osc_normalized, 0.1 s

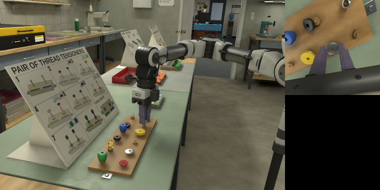R 710 -78 43, 1 0 -100, -54 -84 0, 25. Camera 781 711 399, -7 -94 -32, -100 7 3

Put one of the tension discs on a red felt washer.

[-0.016, -0.104, 0.055, 0.000, 0.000, 0.000, 0.65]
